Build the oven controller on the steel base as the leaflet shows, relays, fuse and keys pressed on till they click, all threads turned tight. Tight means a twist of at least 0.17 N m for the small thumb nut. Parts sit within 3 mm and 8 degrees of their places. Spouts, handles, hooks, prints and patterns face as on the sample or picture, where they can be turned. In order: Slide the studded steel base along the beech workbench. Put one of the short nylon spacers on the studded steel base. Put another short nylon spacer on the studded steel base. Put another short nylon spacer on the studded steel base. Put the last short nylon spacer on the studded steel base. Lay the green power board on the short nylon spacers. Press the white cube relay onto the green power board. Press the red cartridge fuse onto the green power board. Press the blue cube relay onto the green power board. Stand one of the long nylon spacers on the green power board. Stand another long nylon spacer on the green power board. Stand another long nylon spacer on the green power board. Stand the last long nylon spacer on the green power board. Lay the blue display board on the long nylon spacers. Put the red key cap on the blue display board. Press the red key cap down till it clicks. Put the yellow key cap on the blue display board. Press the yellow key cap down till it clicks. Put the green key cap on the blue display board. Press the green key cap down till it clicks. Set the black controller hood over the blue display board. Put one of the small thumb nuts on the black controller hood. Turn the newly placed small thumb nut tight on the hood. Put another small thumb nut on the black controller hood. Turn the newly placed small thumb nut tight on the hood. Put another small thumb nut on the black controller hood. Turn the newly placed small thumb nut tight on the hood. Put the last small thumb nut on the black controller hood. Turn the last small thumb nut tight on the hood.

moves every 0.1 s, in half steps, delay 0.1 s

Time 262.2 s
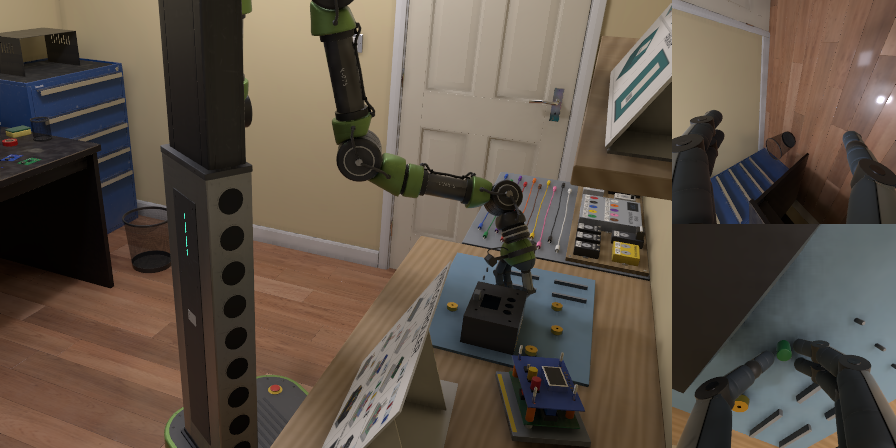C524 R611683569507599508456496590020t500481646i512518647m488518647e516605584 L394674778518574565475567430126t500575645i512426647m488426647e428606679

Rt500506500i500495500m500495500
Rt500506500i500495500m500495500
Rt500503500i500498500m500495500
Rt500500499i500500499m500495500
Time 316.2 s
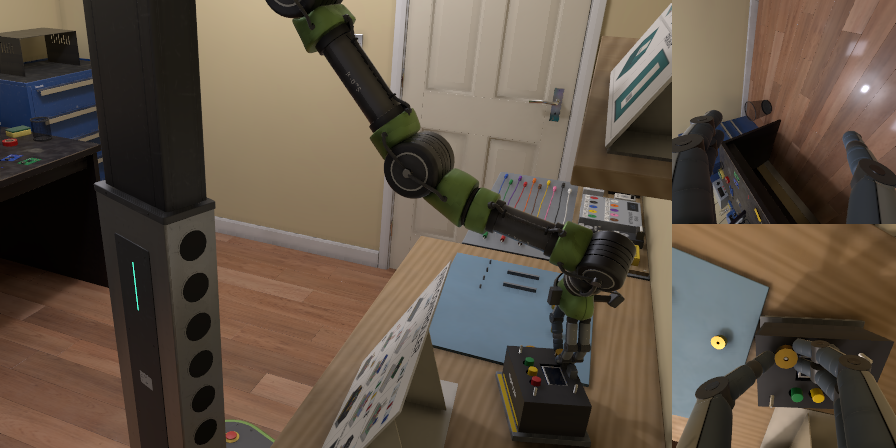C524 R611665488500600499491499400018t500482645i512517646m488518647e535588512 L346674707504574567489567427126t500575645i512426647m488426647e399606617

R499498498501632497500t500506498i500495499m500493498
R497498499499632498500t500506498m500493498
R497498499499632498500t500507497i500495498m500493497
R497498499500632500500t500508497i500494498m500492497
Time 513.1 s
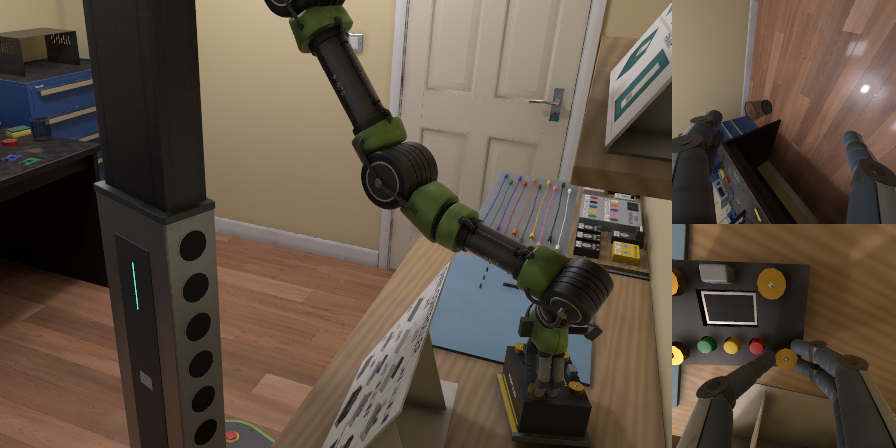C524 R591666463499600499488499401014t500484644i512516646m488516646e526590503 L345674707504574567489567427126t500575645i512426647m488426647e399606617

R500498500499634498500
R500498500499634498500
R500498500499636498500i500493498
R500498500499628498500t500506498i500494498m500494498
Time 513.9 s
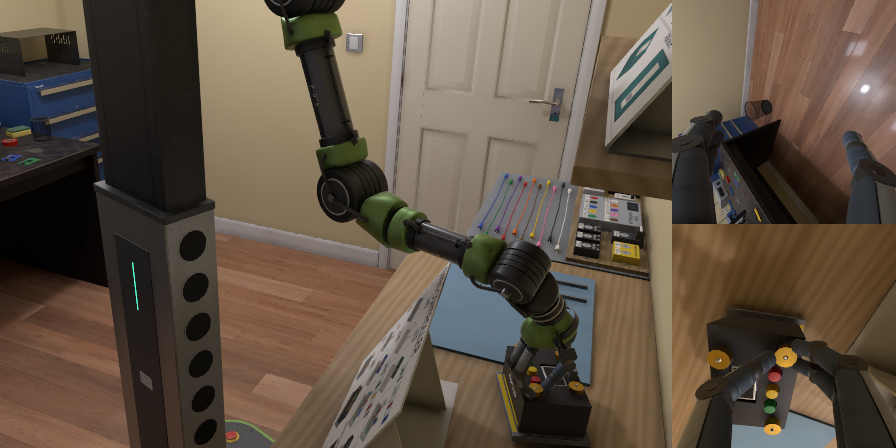C524 R592665462500600500402500482017t500482645i512517646m488516647e511600516 L345674707504574567489567427126t500575645i512426647m488426647e399606617

R498496501500380500500t500497500i500503500m500504500
R500498500500368500500
R500498500502364499500m500503500
R498498501502364499500t500499500i500501500
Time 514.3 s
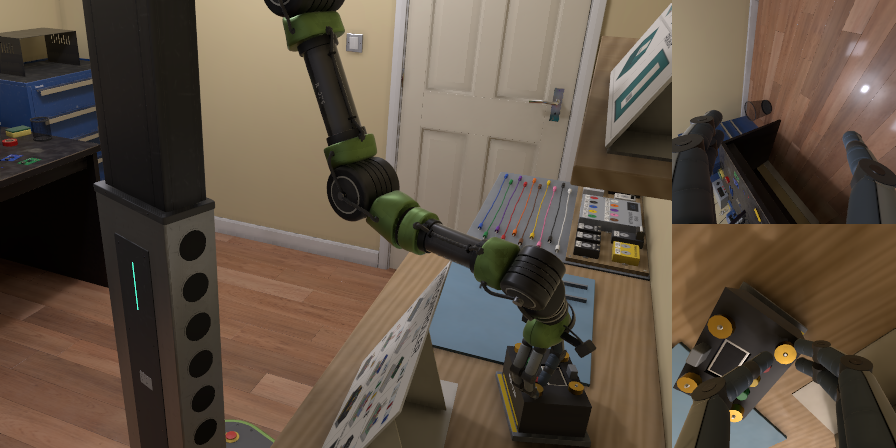C524 R591664463500600499435499424024t500479645i512520647m488520647e520594507 L345674707504574567489567427126t500575645i512426647m488426647e399606617

R498498501503366501500t500498501i500501500
R498498501503374501500t500502501i500496500m500496500
R497502503501412502500t500503501i500495500m500495500
R497508503500454500500t500504500i500495500m500495500
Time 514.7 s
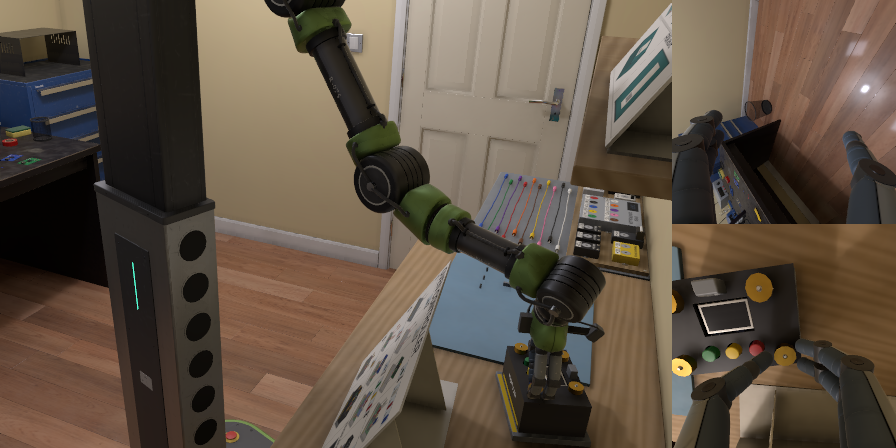C524 R591664463500600500508500400023t500480645i512519647m488520647e531586500 L345674707504574567489567427126t500575645i512426647m488426647e399606617

Rt500501500i500499500m500499500
R498502501500506500500t500503499i500497499m500498499
R498500501500546500500t500506497i500494498m500495498
R500500500500590500500t500508497i500493498m500494498
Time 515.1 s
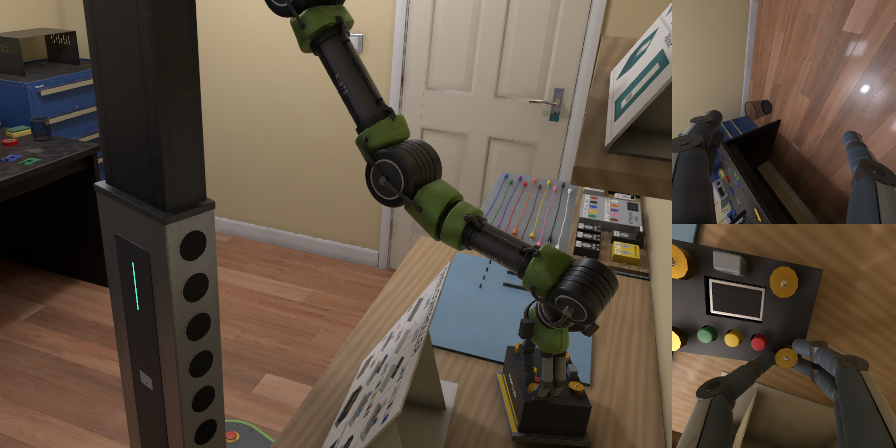C524 R591665463500600500517500401017t500483645i512517647m488517646e531586500 L345674707504574567489567427126t500575645i512426647m488426647e399606617

R500500500500622500500i500493498m500493498
R500498500499632498500t500508497
R500498500499636498500i500494498
R500498500499636498500
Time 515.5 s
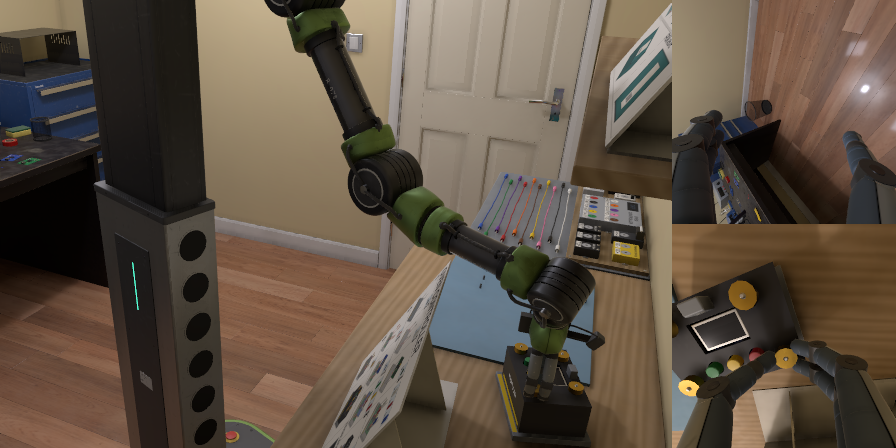C524 R592666463499600499451499413014t500484644i512516646m488516646e520594507 L345674707504574567489567427126t500575645i512426647m488426647e399606617

R500498500499636498500
R498498501499628498500t500506498i500495498m500496498
R498492501499590496500t500502499i500498499m500498499
R498488501499538496500t500499500i500501500m500501500
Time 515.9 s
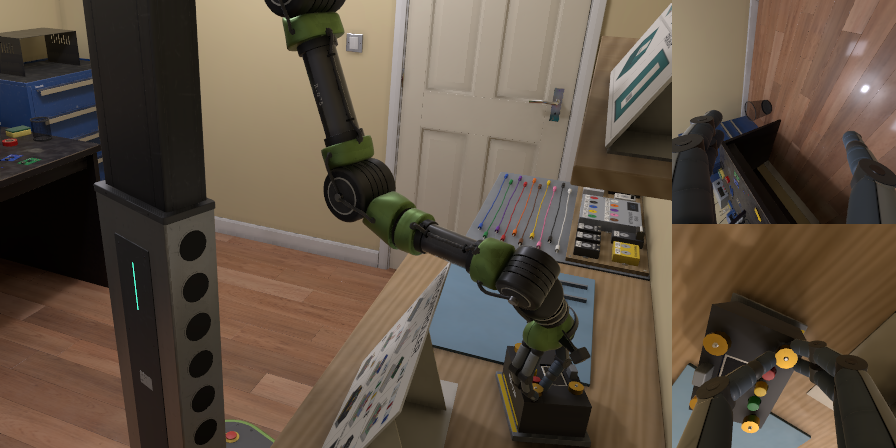C524 R592666462499600500404499473015t500484644i512516646m488516646e512600516 L345674707504574567489567427126t500575645i512426647m488426647e399606617

R496488501499468498500t500498500i500502500m500502500
R496490501500414500500t500497500i500503500m500504500
R498496501500380500500t500497500
R500498500500368500500i500502500
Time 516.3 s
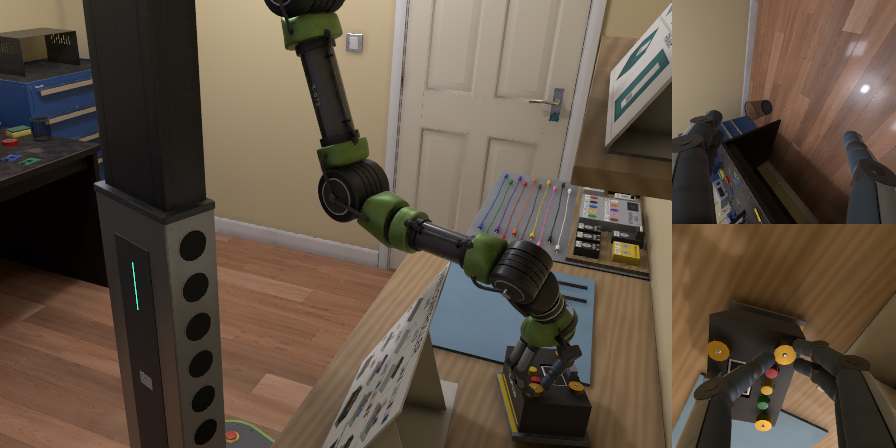C524 R591664463499600500411499455021t500481645i512519646m488518646e515598512 L345674707504574567489567427126t500575645i512426647m488426647e399606617

R500498500502364499500i500502500m500502500
R498498501502364499500t500499500i500502500
R498498501503366501500t500498501m500502501
R497498503503374501500t500502501i500496500m500497501
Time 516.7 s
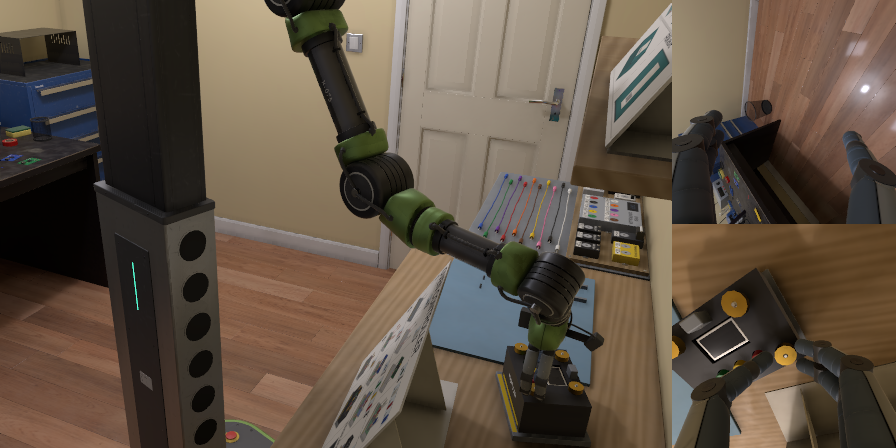C524 R591664463500600499471499404025t500479645i512521646m488521646e526590503 L345674706504574567489567427126t500575645i512426647m488426647e399606617

R497502503503412501500t500503501
R497508503500454500500t500504500i500495500m500495500
Rt500501500i500499500m500499500
R498504501500506500500t500503499i500497499m500497499
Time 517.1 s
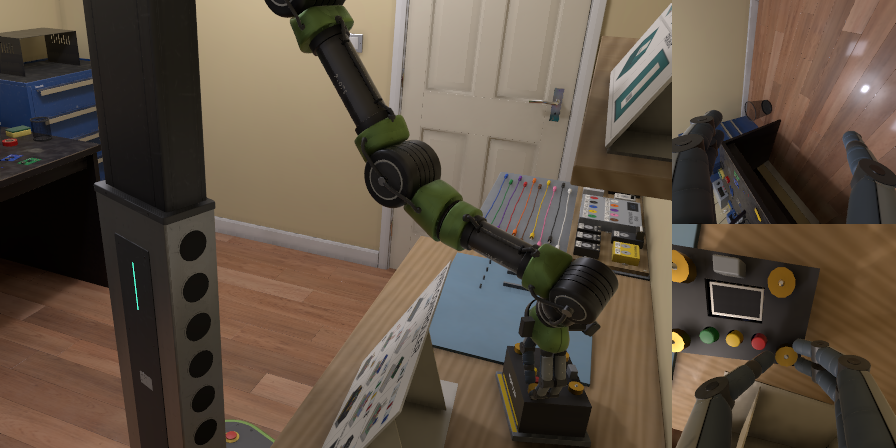C524 R591665463500600500519500402018t500482645i512518647m488518647e532585500 L346674707504574567489567427126t500575645i512426647m488426647e399606617

R500500500500546500500t500506498i500495498m500495498
R500500500500590500500t500504498i500496498m500496498
R500500500500622500500t500504498m500496498
R500498500499632498500t500505498i500496499m500496499
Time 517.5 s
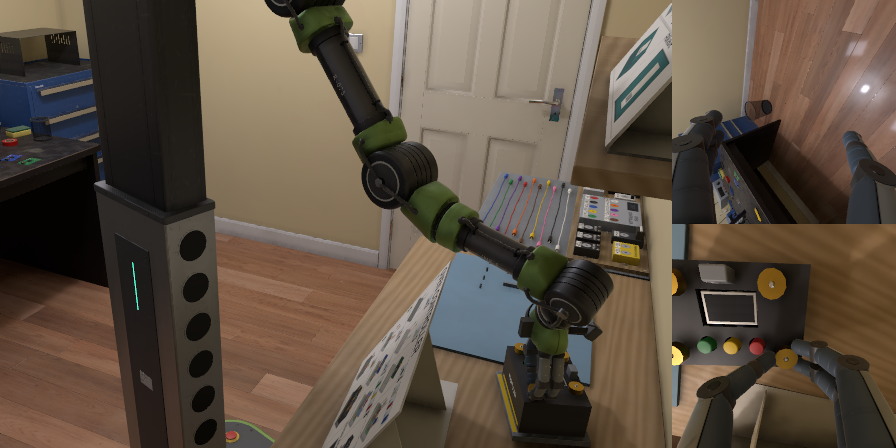C524 R591666463499600499488499401015t500484644i512516646m488516646e526590502 L346674707504574567489567427126t500575645i512426647m488426647e399606617

R500498500499636498500t500506498i500495499m500495499
R500498500499636498500t500507498i500494499
R500498500499636498500i500494498m500494498
R500498500499628498500t500508497i500493498
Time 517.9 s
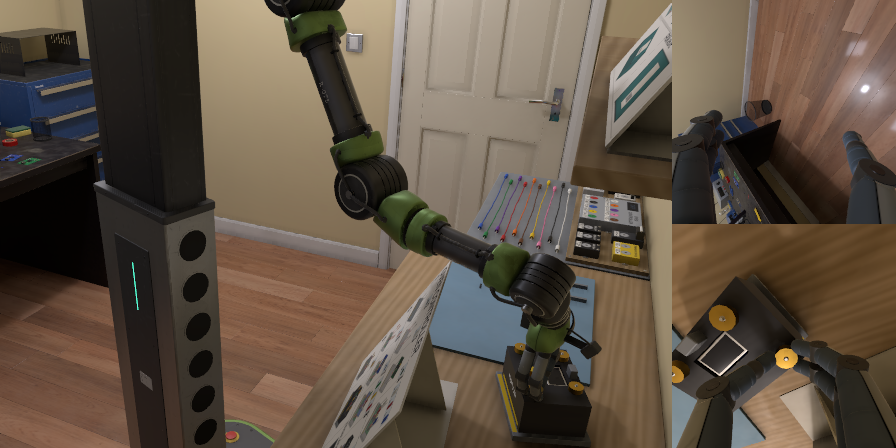C524 R592666462499600500420499440015t500484644i512516646m488516646e515598512 L345674707504574567489567427126t500575645i512426647m488426647e399606617

R500498500499590496500
Rm500494498
R498498501499514498500
hold
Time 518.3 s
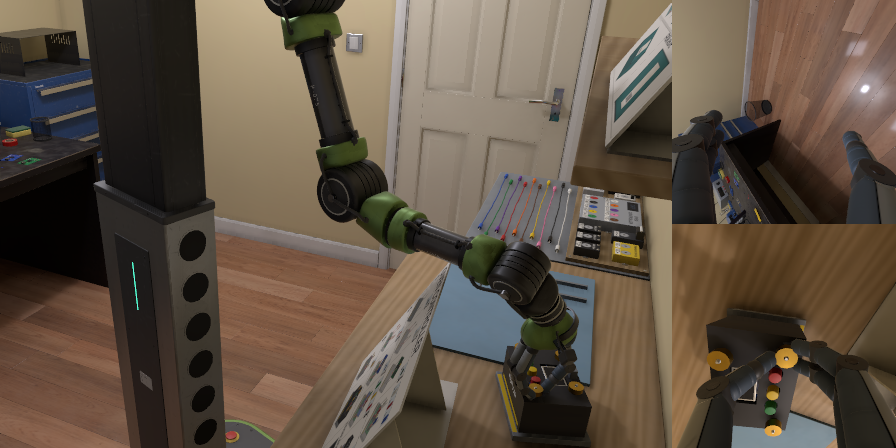C524 R592666462500600500401500485015t500484644i512516646m488516646e511601517 L345674707504574567489567427126t500575645i512426647m488426647e399606617

hold
R498492501498498501500t500506498i500495498m500495499
R496488501498490501500t500502499i500498499m500498499
R496488501498454501500t500499500i500501500m500501500
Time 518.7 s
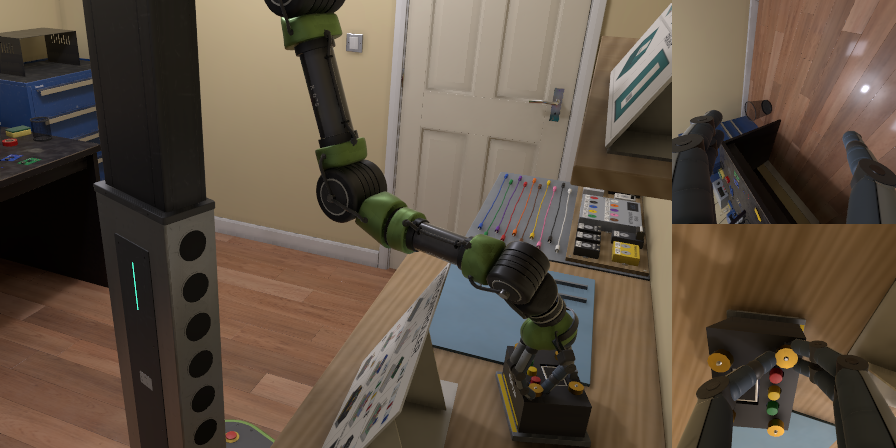C524 R592665462500600500401500485015t500484644i512516646m488516646e511601517 L345674706504574567489567427126t500575645i512426647m488426647e399606617

R496490501500412500500t500498500i500502500m500502500
R498492501500378500500t500497500i500503500m500504500
R498496501502366499500i500503500
R498498501502366499500
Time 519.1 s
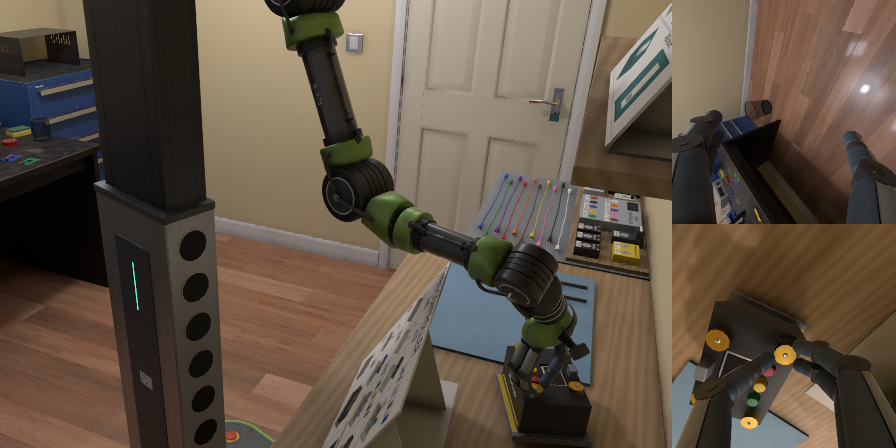C524 R591664463500600499421499438021t500481645i512519646m488518646e517596510 L345674707504574567489567427126t500575645i512426647m488426647e399606617

R498498501503366501500t500498500i500502500m500502500
R498498501501366502500m500502500
R499498503503372501500t500502501i500496500m500497501
R497502503503410501500
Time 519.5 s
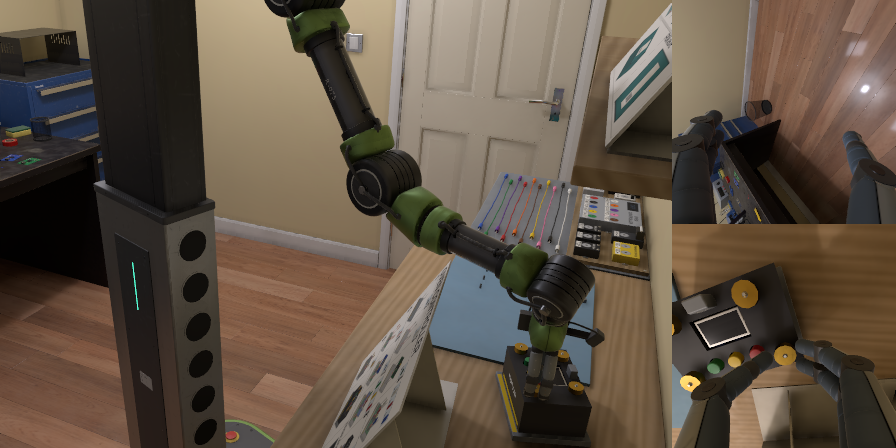C524 R591664462500600499490499400025t500479645i512521646m488520646e529588501 L345673706504574567489567427126t500575645i512426647m488426647e399606617

R499506503t500503500m500496500
R499508503500488500500t500501500i500499500m500499500
R499504503500508500500t500504499i500497499m500497499
R498502501499546498500t500507498i500494498m500494498
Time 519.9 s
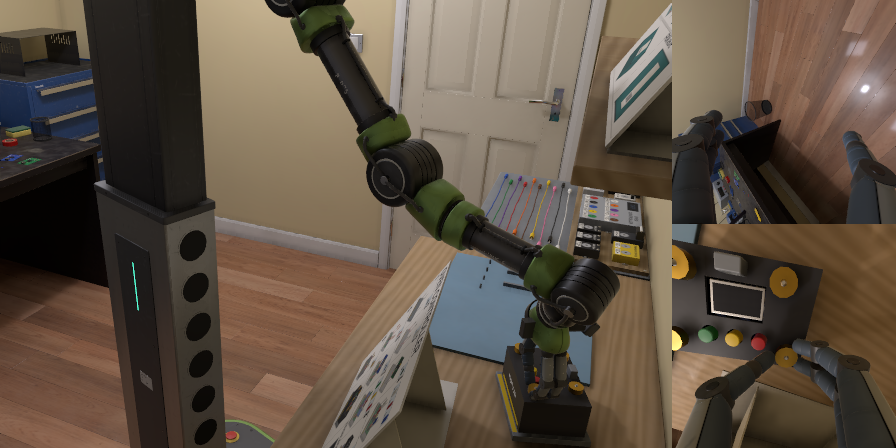C524 R591666463500600500519500402019t500482645i512518646m488517647e532585499 L346674707504574567489567427126t500575645i512426647m488426647e399606617

R500500500500590500500t500508497i500493498m500493497
R500500500500620500500t500505498i500495499m500494498
R500498500500632500500t500506497m500494498
R500498500499636498500t500507497i500494498m500493498
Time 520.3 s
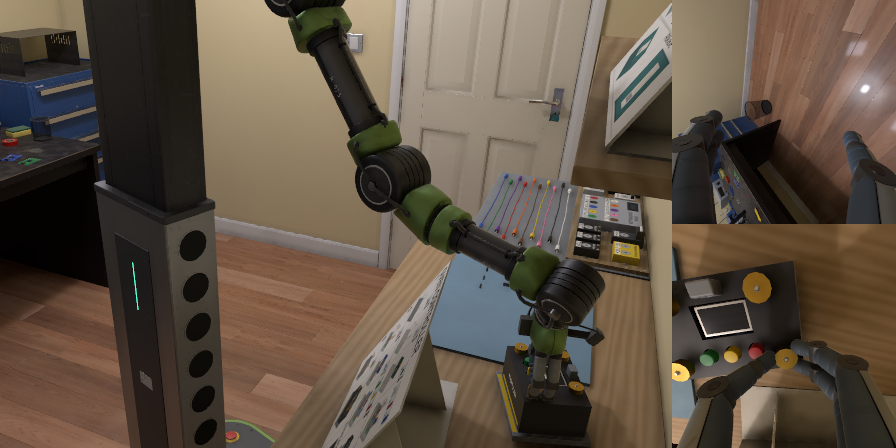C524 R591666463499600500469499405015t500484644i512516646m488516646e524592504 L345674707504574567489567427126t500575645i512426647m488426647e399606617

R500500500499636498500
R500498500499636498500
R498496501499628498500t500506498i500495498m500495498
R498492501499590496500t500502500i500499500m500498500
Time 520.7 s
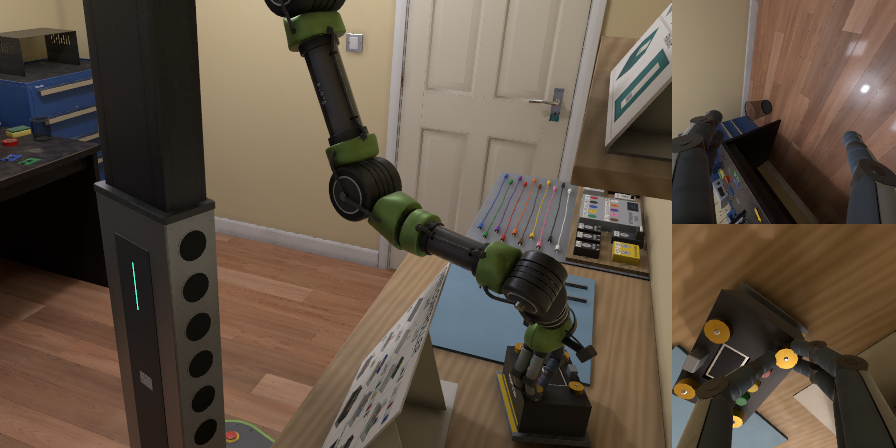C524 R592666462499600500410499456015t500484644i512516646m488516646e513599514 L345674707504574567489567427126t500575645i512426647m488426647e399606617

R498488501499538496500t500499500i500501500m500501500
R498488501497468499500t500498500i500502500m500503500
R496490501498414501500t500497500i500503500m500504500
R498494501500380500500
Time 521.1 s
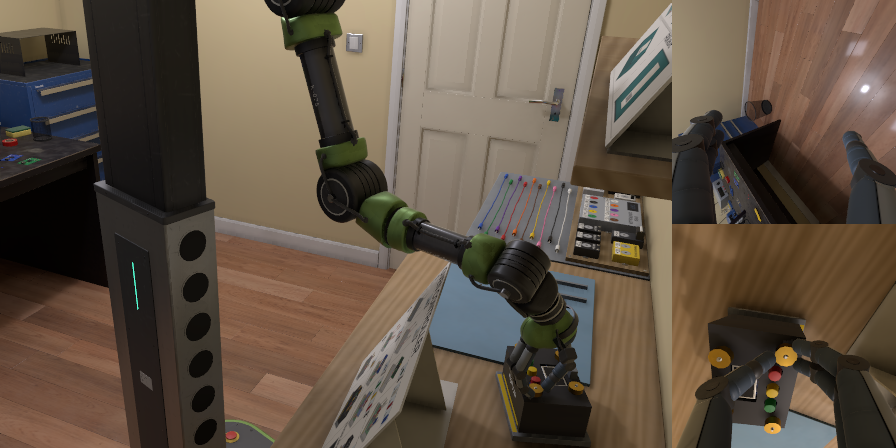C524 R592664463500600500404500471019t500482645i512518646m488517646e513599515 L345674707504574567489567427126t500575645i512426647m488426647e399606617

R498498501502368499500m500502500
R500498500502366499500t500499500i500502500m500502500
R498498501502366499500t500498500i500502500
R498498501500366500500
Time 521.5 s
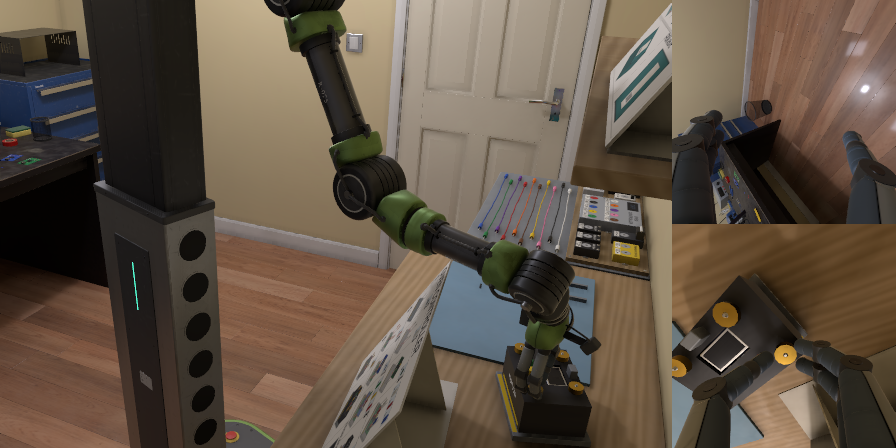C524 R591664463500600499452499412023t500480645i512520646m488520646e523592505 L345674707504574567489567427126t500575645i512426647m488426647e399606617

R497498503501372502500t500503501i500496500m500496500
R497502503501410502500t500503501
R499506503t500504500i500495500m500496500
R499508503t500501500i500499500m500499500
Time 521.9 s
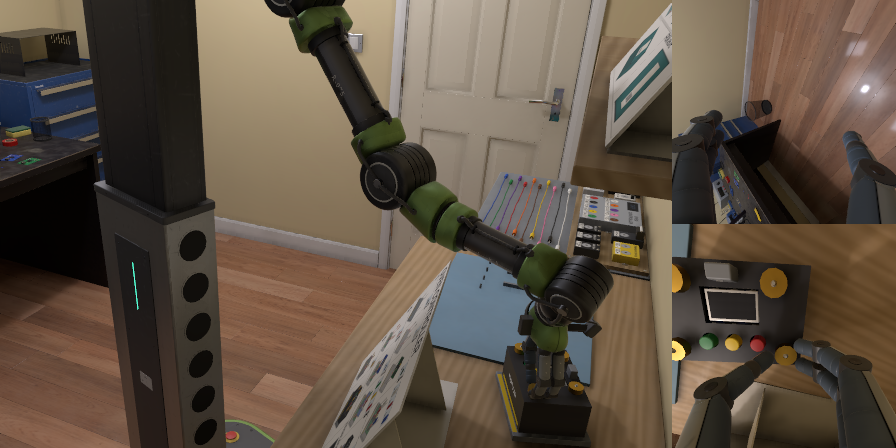C524 R591665463500600499517499401019t500482646i512518647m488518646e532585500 L346674707504574567489567427126t500575645i512426647m488426647e399606617

R498504501500506500500t500503499i500497499m500498499
R498502501500546500500t500506497i500495498m500495498
R500500500500590500500t500505498i500496499m500497499
R500500500500622500500t500505498i500496499m500496499
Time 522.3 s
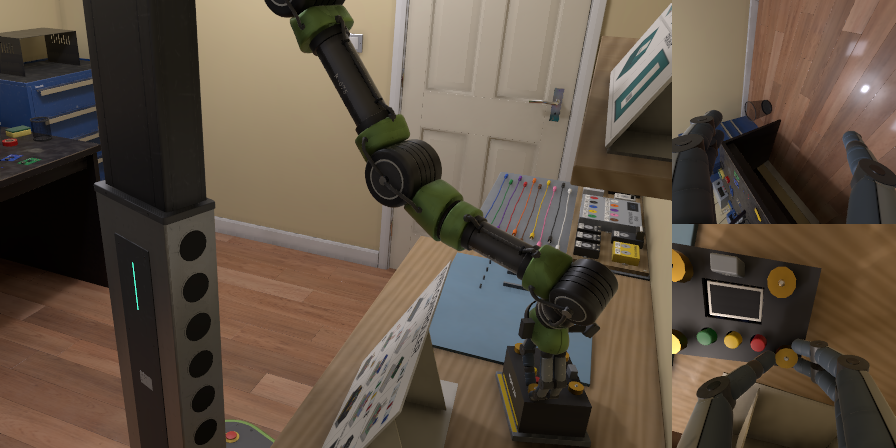C524 R591666463500600499506499400016t500484645i512516646m488517646e529587501 L345674707504574567489567427126t500575645i512426647m488426647e399606617

R500498500499632498500t500505498i500496499m500496499
R500498500499636498500t500506498i500495498m500495498
R500500500499636498500t500507498i500494498
R500498500499636498500m500494498
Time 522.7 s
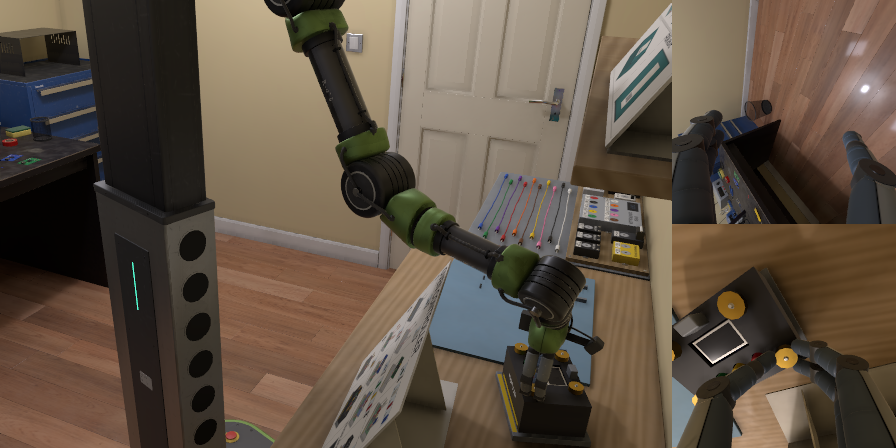C524 R592666463499600499434499425015t500484644i512516646m488516646e518596509 L345674707504574567489567427126t500575645i512426647m488426647e399606617

R498496501499628496500t500506498i500495498m500496499
R498492501499590496500t500502500i500498500m500499500
R498488501499538496500t500499500i500501500m500501500
R496488501499470498500t500498500i500502500m500502500
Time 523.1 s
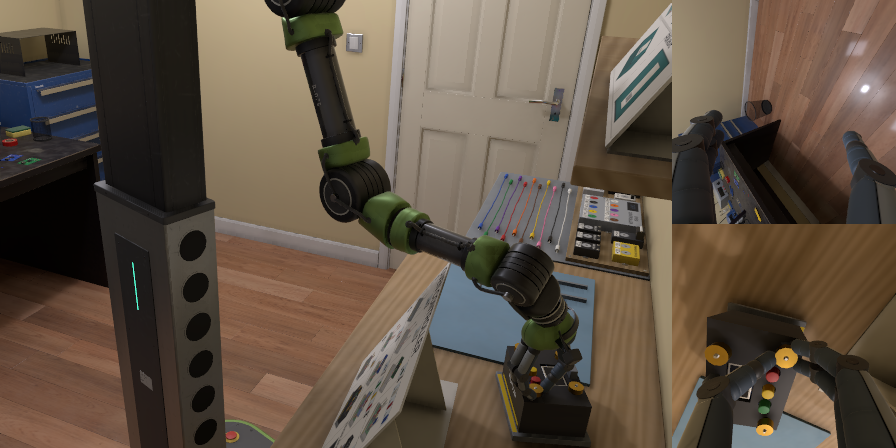C524 R592665462500600500402500482016t500483645i512517646m488516646e511600517 L346674707504574567489567427126t500575645i512426647m488426647e399606617

R496492501500414500500t500497500i500503500m500504500
R498496501500380500500m500503500
R500498500500368500500i500502500
R500498500500366500500
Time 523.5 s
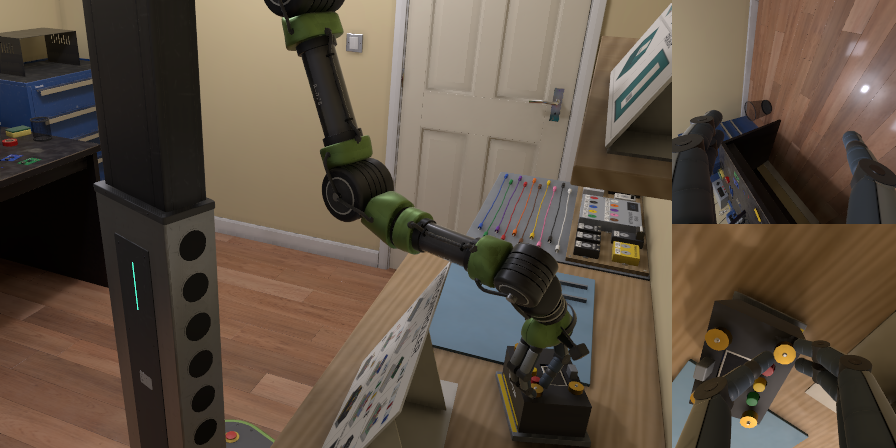C524 R591664463500600499421499438022t500480645i512520647m488520646e517596510 L345674707504574567489567427126t500575645i512426647m488426647e399606617

R498498501502366499500t500498500i500502500m500501500
R498498501503366501500
R497498503503372501500t500503501i500496500m500497501
R497502503501410502500
